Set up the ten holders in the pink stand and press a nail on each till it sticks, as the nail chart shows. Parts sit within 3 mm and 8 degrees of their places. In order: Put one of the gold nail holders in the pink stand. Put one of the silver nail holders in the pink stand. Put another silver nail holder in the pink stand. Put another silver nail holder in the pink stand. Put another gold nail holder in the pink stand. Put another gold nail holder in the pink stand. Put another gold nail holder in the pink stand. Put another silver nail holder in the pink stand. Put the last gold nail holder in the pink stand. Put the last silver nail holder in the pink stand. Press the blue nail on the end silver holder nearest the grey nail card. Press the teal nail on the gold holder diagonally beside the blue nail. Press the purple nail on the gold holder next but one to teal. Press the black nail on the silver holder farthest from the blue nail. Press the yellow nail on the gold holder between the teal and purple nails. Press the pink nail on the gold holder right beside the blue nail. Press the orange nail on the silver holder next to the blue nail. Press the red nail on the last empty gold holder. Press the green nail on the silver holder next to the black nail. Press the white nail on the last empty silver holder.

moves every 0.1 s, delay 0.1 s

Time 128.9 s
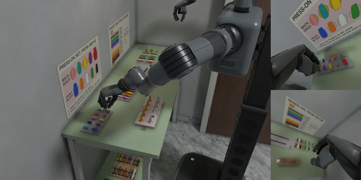C533 R571612643500600500424500565022t517528624i525566625m506566624r487540566e675555605 L465668477480598502598520495002t517463623i524445624m506443624r487458557e530577406

L540501507501524500500
L540501506501524500500
L540501506501524499500
L539501506501525499500
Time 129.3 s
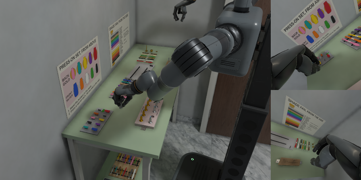C533 R571612643500600500424500565022t517528624i525566625m506566624r487540566e675555605 L483668480481598508590520461002t517463623i524445624m506443624r487458557e539572400

L539501507501525500500
L539503507501524500500
L539506506501523499500
L537509505500522498500
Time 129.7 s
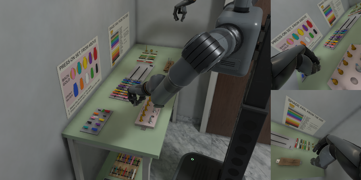C533 R571612643500600500424500565022t517528624i525566625m506566624r487540566e675555605 L500668483484598515570522432002t517463623i524445624m506443624r487458557e544567398

L534512504499519498500
L529515503499514499500
L524517504
L518519504
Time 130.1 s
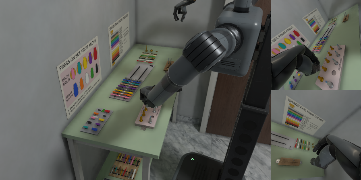C533 R571612643500600500424500565022t517528624i525566625m506566624r487540566e675555605 L515673485490598518549521415002t517463623i524445624m506443624r487458557e544567398

L513522502e487517504
L508523501
L503521501
L502516500
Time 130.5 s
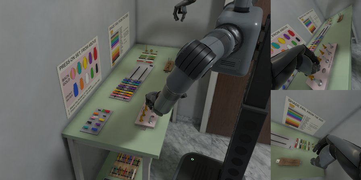C533 R571612643500600500424500565022t517528624i525566625m506566624r487540566e675555605 L520682486490598519548521415002t517462623i524445624m506443624r487458557e539574399

L500507500
hold
hold
hold
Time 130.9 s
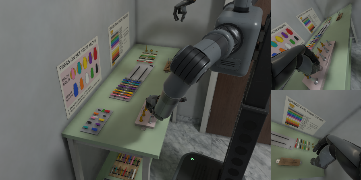C533 R571612643500600500424500565022t517528624i525566625m506566624r487540566e675555605 L521686486491598518548521415002t517462623i524445624m506443624r487458557e537578400

hold
hold
hold
L500500502495500498500
L500500503490500497500
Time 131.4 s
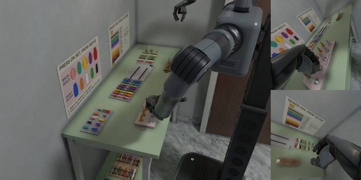C533 R571612643500600500424500565022t517528624i525566625m506566624r487540566e675555605 L521686486491598517548520414002t517462623i524445624m506443624r487458557e537578400

L501500502492500498500
L500501501
L499503501
L497506501
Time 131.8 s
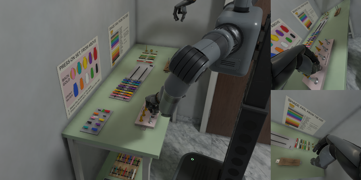C533 R571612643500600500424500565022t517528624i525566625m506566624r487540566e675555605 L521687487494599508548510413002t517462623i524445624m506443624r487458557e536578401

L497506501
L498505501
L499503501
L499502501
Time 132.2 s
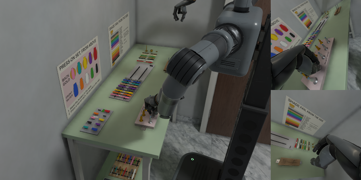C533 R571612643500600500424500565022t517528624i525566625m506566624r487540566e675555605 L520689488493599508548511413002t517462623i524445624m506443624r487458557e535580401

L499503500
L499503500
L500504500i500504499m500506498r500499499
L501505500
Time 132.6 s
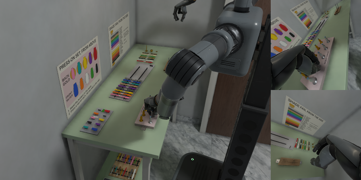C533 R571612643500600500424500565022t517528624i525566625m506566624r487540566e675555605 L520690488493599509548511413002t517463623i524445624m506443624r487458557e534581402

L500504499
hold
hold
hold
hold
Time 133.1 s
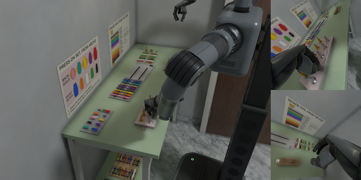C533 R571612643500600500424500565022t517528624i525566625m506566624r487540566e675555605 L520692488493599509548511413002t517463623i524445625m506444625r486457556e534582402

Lt501495498i500502499m500503498
Lt500499500i500501500m500501500
Lt500501500i500499500m500499500
Lt500502500i500498500m500498500
Lt500502500i500498500m500498500
Lt500503500i500497500m500497500
Lt500508500i501490500m500492500r500502504
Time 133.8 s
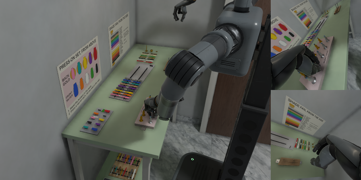C533 R571612643500600500424500565022t517528624i525566625m506566624r487540566e675555605 L520692488493599508548511413007t517465624i524443625m506441625r486457556e534582402

Lt500507500m500493500r500503506
Li501494500r500502507
Li500499500m500499500r500501506
L501495500r500500504
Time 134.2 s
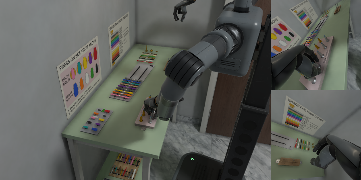C533 R571612643500600500424500565022t517528624i525566625m506566624r487540566e675555605 L520692488493599508548511413022t517472624i525433625m506434625r487460562e534582402

L500486500
L500477500r500500501
L501469501r500500501
L500464501
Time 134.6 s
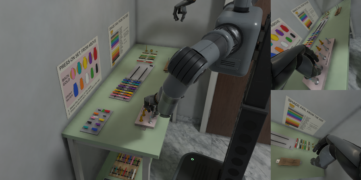C533 R571612643500600500424500565022t517528624i525566625m506566624r487540566e675555605 L520684488493599508548511413022t517473624i525434625m506434625r487460566e538575400

L500463500
L500467500
L500474500
L499479500
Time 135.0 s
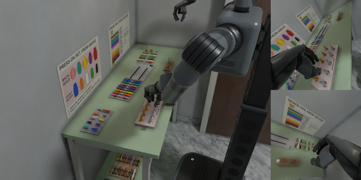C533 R571612643500600500424500565022t517528624i525566625m506566624r487540566e675555605 L520671488493599508548510413022t517473624i525434625m506434625r487460567e545567397

L499482500
L499486500e505484503
L500490500e499482507
L501491500e499482508
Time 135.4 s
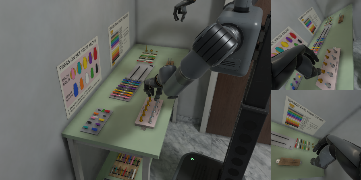C533 R571612643500600500424500565022t517528624i525566625m506566624r487540566e675555605 L519663487493599508548511413022t517473624i525434625m506434625r487460567e550560397

L500493501e500488506
hold
L500499501
hold
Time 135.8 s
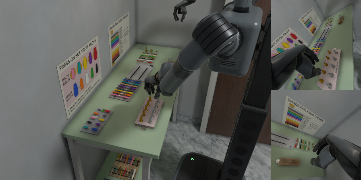C533 R571612643500600500424500565022t517528624i525566625m506566624r487540566e675555605 L520660488493599508548511413022t517473624i525434625m506434625r487460567e550555399

hold
Lt500501500i500498500
L500500500t500509502i501489503m500508494
Lt499523502i502476502m500521477
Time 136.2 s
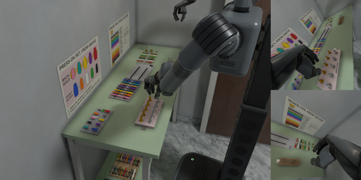C533 R571612643500600500424500565022t517528624i525566625m506566624r487540566e675555605 L520660488493599508548511413024t517473624i525432625m506434624r487460567e550555399

Lt500532500i503468499m500522461
Lt501530496i503473496m500511465
Lt501519496m500501477
Lm500500489
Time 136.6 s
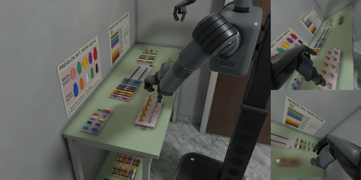C533 R571612643500600500424500565022t517528624i525566625m506566624r487540566e675555605 L520660488493599508548511413064t517507623i529397625m506457583r487460567e550555399

Li500498499m500500495
Lm500500497
hold
Lt500495501i500499500
L493502497500497500500t500487502i500504500
